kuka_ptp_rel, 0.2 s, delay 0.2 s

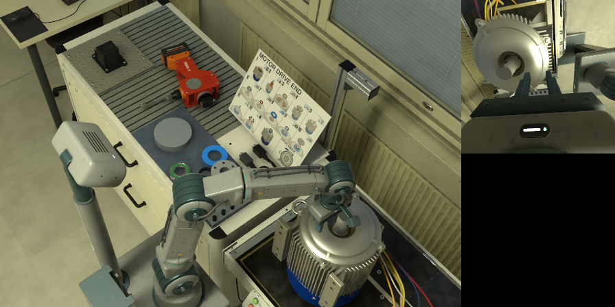R joints 15 5 -17 89 1 87 63, 422 -211 439, -1 -1 -100, -100 7 1, 31. Torso joints 597. Base. Camera -273 -620 1798, 38 45 -81, 78 -63 2

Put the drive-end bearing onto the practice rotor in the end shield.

PTP_REL {A1 -3.70, A2 0.17, A3 3.28, A4 1.35, A5 -0.49, A6 -1.70, A7 0.23}
GRIP(37.5)
